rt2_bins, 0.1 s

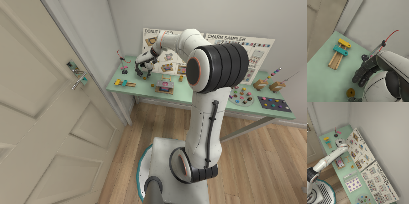R 606 315 46, 0 -1 -100, 23 97 -1, 37, tips 21 37 177, 33 95 178, 9 96 178, -14 57 94, -30 56 85. Base. Camera 12 167 584, 55 7 -83, 13 -99 0

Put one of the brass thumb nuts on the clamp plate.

0 129 127 125 128 128 128 185 128 128 128 128 128 128 128 128 128 128 128 128 128 128 128 128 128 128
